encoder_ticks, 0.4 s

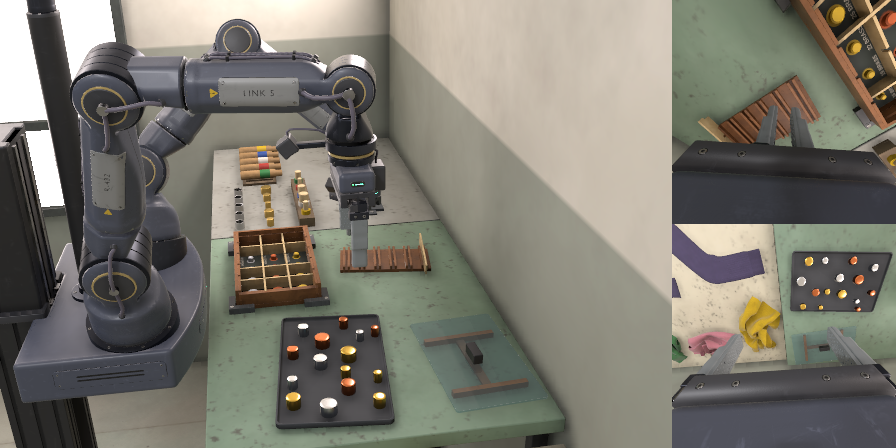R joints -1 10 -10 78 -18 89 -10, 427 -369 364, 0 0 -100, 0 100 0, 110. L joints 2 42 7 91 -32 53 68, 515 191 100, -1 0 -100, -69 72 1, 16. Torso joints 577. Base. Camera 291 -1314 840, 11 90 -43, 99 -13 -3
2040,2160,1929,2930,1843,3065,1935,110,2066,2527,2129,3082,1688,2656,2821,16,577,0,0,2048

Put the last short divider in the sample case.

2040,2159,1929,2929,1843,3066,1935,110,2047,2637,2089,2856,1747,2739,2931,16,577,0,0,2048
